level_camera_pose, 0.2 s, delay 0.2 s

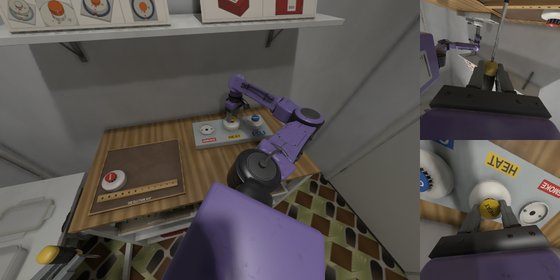R 128 531 630, 0 100 0, -74 0 -68, 45. L -344 454 10, 46 6 89, -89 0 46, 28. Base. Head -62 49. Camera 648, 0 76 66, 100 0 0
R532633407500600500426500432045 L414614252546506589411500546028 B500500500 E500500

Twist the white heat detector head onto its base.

R532637408500600500426500432035 L414614252546506589411501546018
